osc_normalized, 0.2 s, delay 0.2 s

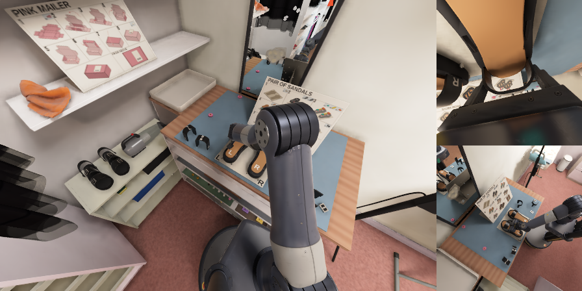R 539 390 74, 68 8 -73, -12 99 0, 93. Base. Camera 1 197 707, 48 34 -81, 58 -82 0

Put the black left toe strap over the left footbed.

[0.002, -0.003, 0.000, -0.004, -0.003, 0.001, -0.87, 0.000, 0.000, 0.000]
